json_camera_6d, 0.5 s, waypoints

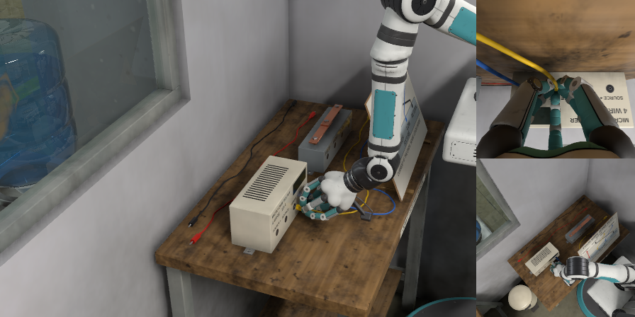R 184 128 1766, -63 45 63, -77 -32 -55, 9, tips 0 -11 147, 12 -2 147, 7 10 147, -10 12 148, -9 -3 146. Base. Camera 1069, -5 -86 -51
{"arm": {"position": [0.184, 0.128, 1.766], "rotation": [0.048, 0.832, -0.553, -0.772, -0.321, -0.549], "gripper": 0.009, "thumb": [0.000, -0.011, 0.147], "index": [0.012, -0.002, 0.147], "middle": [0.007, 0.010, 0.147], "ring": [-0.010, 0.012, 0.148], "little": [-0.009, -0.003, 0.146]}, "base": [0.000, 0.000, 0.000]}

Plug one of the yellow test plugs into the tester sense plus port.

{"arm": {"position": [0.177, 0.126, 1.769], "rotation": [0.050, 0.830, -0.555, -0.776, -0.318, -0.545], "gripper": 0.027, "thumb": [0.000, 0.016, 0.127], "index": [-0.024, 0.008, 0.116], "middle": [-0.015, -0.020, 0.116], "ring": [0.013, -0.019, 0.117], "little": [0.022, 0.007, 0.117]}, "base": [0.000, 0.000, 0.000]}
